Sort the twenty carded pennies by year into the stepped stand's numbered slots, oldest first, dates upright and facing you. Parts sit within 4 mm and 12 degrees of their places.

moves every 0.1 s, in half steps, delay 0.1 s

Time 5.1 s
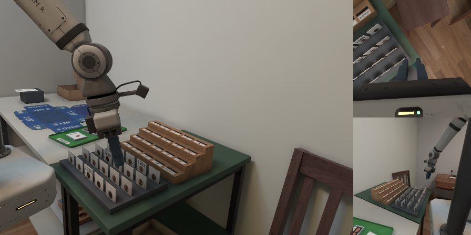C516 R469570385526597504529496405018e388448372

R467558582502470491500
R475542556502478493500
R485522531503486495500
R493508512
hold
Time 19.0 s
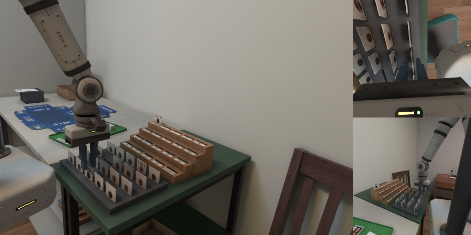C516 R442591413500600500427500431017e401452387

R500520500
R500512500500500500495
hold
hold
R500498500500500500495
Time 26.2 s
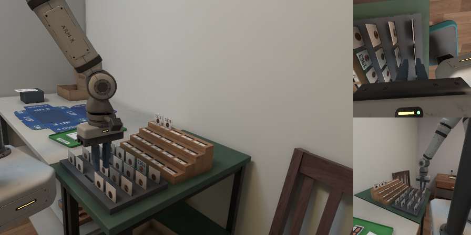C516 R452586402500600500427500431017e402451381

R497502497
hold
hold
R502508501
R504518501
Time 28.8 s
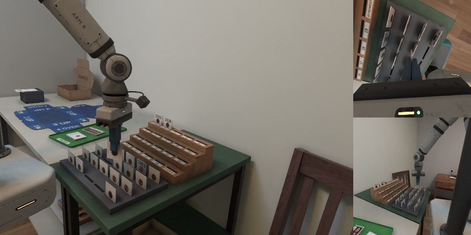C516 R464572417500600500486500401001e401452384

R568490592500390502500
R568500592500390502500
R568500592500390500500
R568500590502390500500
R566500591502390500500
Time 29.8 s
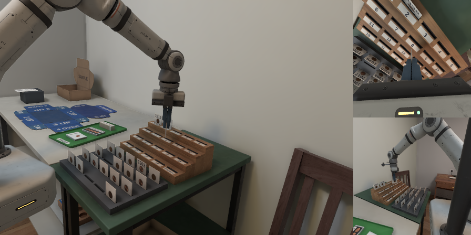C516 R499570463500600499597501522001e430475412

R552498569502410500500
R534498547502436500500
R519500526500464500500
R508500508502486500500
hold
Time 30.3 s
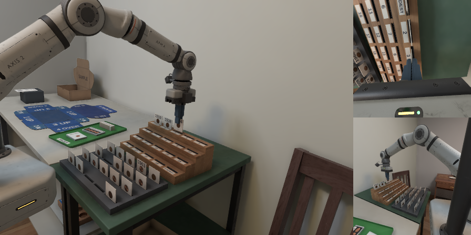C516 R507571474500600500575500566001e436485419

R500498500
hold
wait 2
R499504502500498500500
R499510504
R499516502
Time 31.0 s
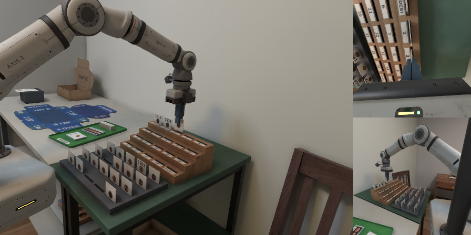C516 R507571475500600500575500567001e436485419

R500518500
R500516500
R500516500
R500510500
hold
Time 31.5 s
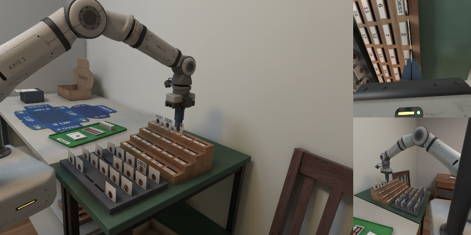C516 R506575475500600500575500567001e437486420

R500502500
hold
hold
R500502500498500500517
hold
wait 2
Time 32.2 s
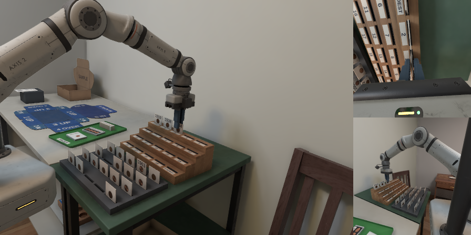C516 R507576475500600500575501566017e437487420

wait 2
R500498500
R500494500
R500488500
R500482500
R498476500
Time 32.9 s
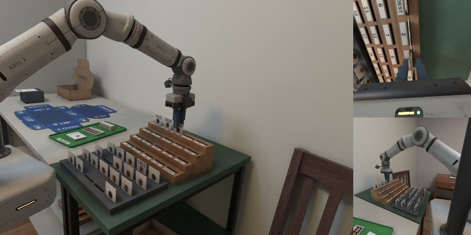C516 R506574475500600500575501567018e437486420

R498474499
R486478495
R466486488500498500500
R435500479
R404514470
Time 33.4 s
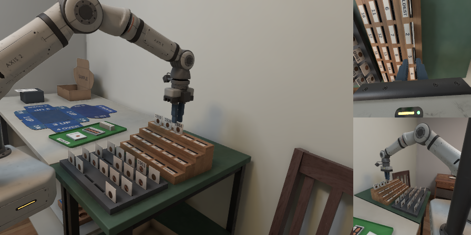C516 R502569473500600500574500567018e432479417

R384526463500498500500
R374532459
R372534458500498500500
R372536458
R372536458
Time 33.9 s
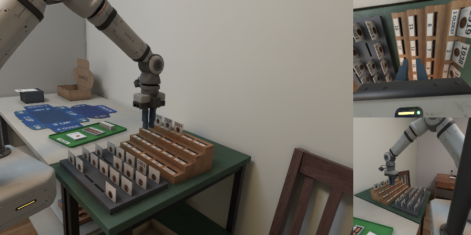C516 R472577464501600500573499568018e414464409

R371536460500498500500
R379534460
R390530464
R419524473
R451516483499498502500
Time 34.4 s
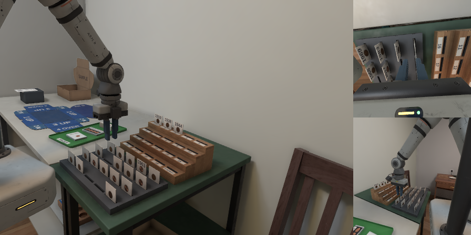C516 R442585454501600500573499569018e401457404

R478508493
R493502498
hold
hold
hold
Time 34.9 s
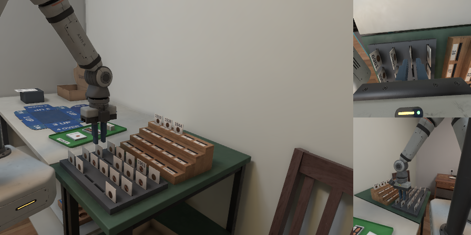C516 R437587453500600500572500569018e400457404

R498510500
R494520501
R494530501
R496532499
R500526498
R500516500500500500495
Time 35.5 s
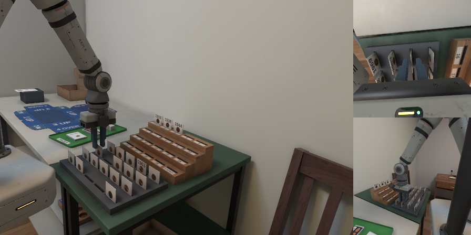C516 R436593453500600500572500569018e403459408

R500508500
hold
R500500500500500500496
hold
R500500500500500500497
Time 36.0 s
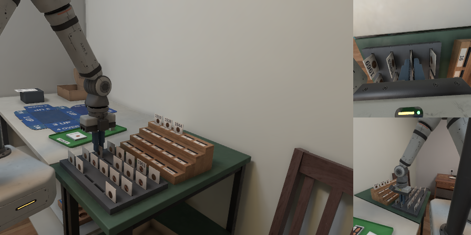C516 R436594453500600500572500569009e403460409

hold
R500500500500502500497
hold
hold
R500498500
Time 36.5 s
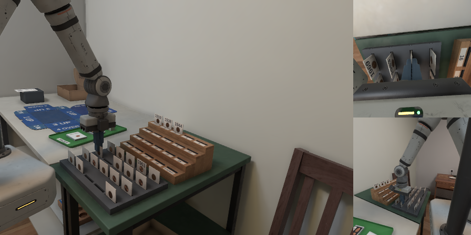C516 R436594453500600499573500569000e403460409

R500490500
R502478500
R506456500502508500500
R515436502502520500500
R538420505500548500500
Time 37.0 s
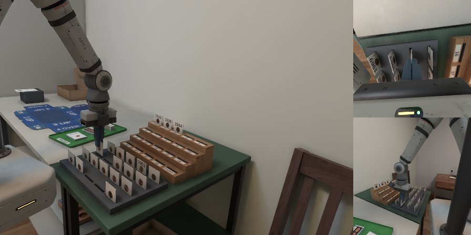C516 R438586453500600500577500564000e400457404

R564418507500576500500
R587432509500596500500
R596448511500606500500
R600472514498612500500
R602490514500614498500
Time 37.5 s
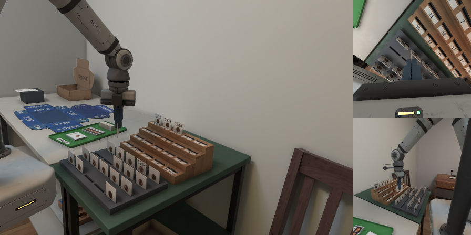C516 R458570456500600500599500488000e405457401

R602500512500612498500
R602500512500612498500
R602498514500612498500
R602500514500612498500
R600500512501612498500
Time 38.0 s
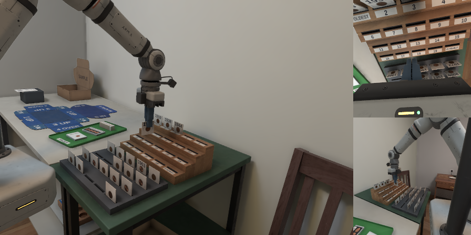C516 R485570459500600499544500410000e421466408

R600500512501614498500
R602498512500614498500
R600500512500612500500
R592500512500604498500
R577500510501592498500
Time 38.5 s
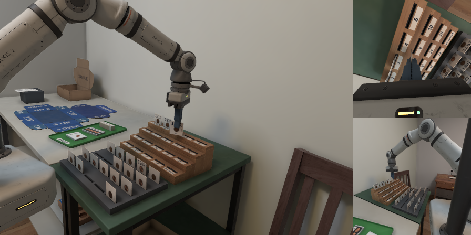C516 R510570462499600499450499413000e437481412

R551498508501564498500
R530500503500538498500
R511500501500516500500
hold
hold
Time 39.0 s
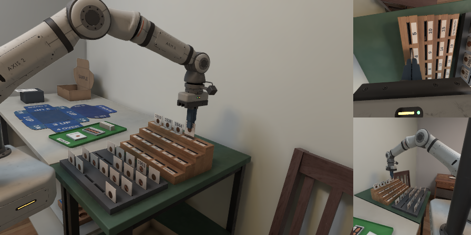C516 R517571463500600500425500434000e442487414

hold
R500504502
R501508504500498498500
R501514504
R500518502
